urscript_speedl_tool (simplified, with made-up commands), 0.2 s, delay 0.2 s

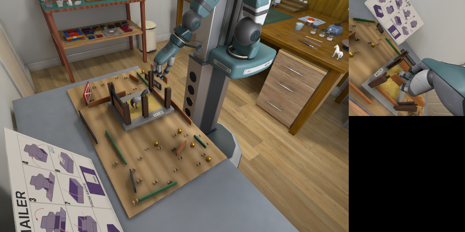R -22 480 724, -8 99 11, -82 -1 -57, 0, tips 15 39 124, 24 55 126, 7 55 125. Base. Camera 653, 4 70 71, 100 -6 0

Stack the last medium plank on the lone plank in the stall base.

speedl(in_tool([0.003, -0.002, 0.022, 0.00, 0.00, 0.00]), a=5)
rq_move(254)
set_thumb([0.000, 0.000, 0.000])
set_index([0.000, 0.000, 0.000])
set_middle([0.000, 0.000, 0.000])
set_base([0.000, 0.000, 0.00])
